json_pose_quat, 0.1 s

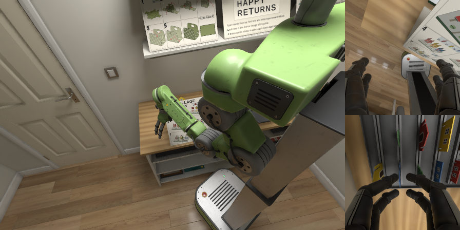R 386 -591 117, 0 0 -100, -89 46 0, 14, tips 18 -14 146, 18 15 146, -18 15 146, -18 -15 147. L 404 217 220, 0 0 -100, 0 -100 0, 126, tips 18 74 147, 18 -74 147, -18 -74 147, -18 74 147. Base. Camera -106 486 932, 59 -36 -73, -60 -79 -10
{"right": {"position": [0.386, -0.591, 0.117], "rotation": [0.001, 0.522, -0.853, 0.001], "gripper": 0.014, "thumb": [0.018, -0.014, 0.146], "index": [0.018, 0.015, 0.146], "middle": [-0.018, 0.015, 0.146], "ring": [-0.018, -0.015, 0.147]}, "left": {"position": [0.404, 0.217, 0.220], "rotation": [0.001, -1.000, 0.000, 0.000], "gripper": 0.126, "thumb": [0.018, 0.074, 0.147], "index": [0.018, -0.074, 0.147], "middle": [-0.018, -0.074, 0.147], "ring": [-0.018, 0.074, 0.147]}, "base": [0.000, 0.000, 0.000]}

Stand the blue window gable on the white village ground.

{"right": {"position": [0.390, -0.592, 0.111], "rotation": [0.001, 0.518, -0.855, 0.000], "gripper": 0.013}, "left": {"position": [0.404, 0.217, 0.219]}}
